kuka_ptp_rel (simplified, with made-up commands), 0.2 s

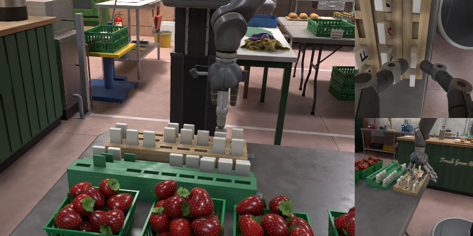R joints -68 73 -46 122 87 50 113, 431 156 92, 2 0 -100, -100 -3 -2, 19, tips 0 -22 176, 30 124 157, 0 20 179, -30 125 157. Torso joints 924. Base. Camera 1423 217 500, -91 -18 -38, -20 98 2

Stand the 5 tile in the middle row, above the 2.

PTP_REL {A1 0.03, A2 0.11, A3 0.11, A4 0.06, A5 0.28, A6 -0.02, A7 -0.23}
GRIP(19.4)
